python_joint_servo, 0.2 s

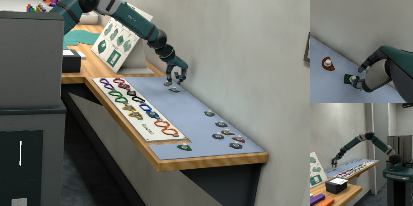R joints 76 39 82 18 18, 250 -672 40, 20 -5 -98, 0 -100 5, 11, tips 15 28 125, 15 66 125, 7 42 73. Torso joints 485. Base. Camera -1612 192 653, 87 -37 -33, -35 -93 11
arm.servo_j([1.330, 0.679, 1.434, 0.309, 0.306])
arm.gripper.move(0.011)
arm.move_thumb(0.015, 0.028, 0.125)
arm.move_index(0.015, 0.066, 0.125)
arm.move_middle(0.007, 0.042, 0.073)
torso.move(0.485)
base.move(0.000, 0.000, 0.000)

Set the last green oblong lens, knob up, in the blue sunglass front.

arm.servo_j([1.328, 0.669, 1.422, 0.345, 0.172])
arm.move_middle(0.006, 0.043, 0.074)
